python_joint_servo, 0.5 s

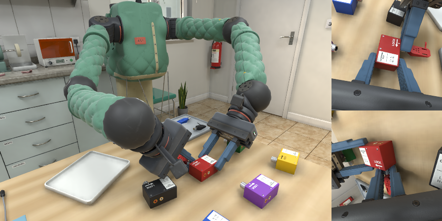R joints 62 24 -33 48 -95 101 3, 1005 -285 25, -14 68 -72, 14 -71 -69, 12. L joints 90 3 -117 49 -17 35 -72, 1026 -230 25, 16 -79 -60, -98 -20 0, 40. Torso joints 586. Camera 1343 -521 320, -82 44 -36, 48 88 -3
right.servo_j([1.077, 0.427, -0.579, 0.844, -1.651, 1.765, 0.055])
right.gripper.move(0.012)
left.servo_j([1.576, 0.047, -2.042, 0.859, -0.298, 0.608, -1.259])
left.gripper.move(0.040)
torso.move(0.586)

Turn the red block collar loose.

right.servo_j([1.112, 0.459, -0.731, 0.988, -1.873, 1.751, 0.154])
right.gripper.move(0.027)
left.servo_j([1.573, 0.045, -2.040, 0.853, -0.297, 0.613, -1.260])
left.gripper.move(0.000)
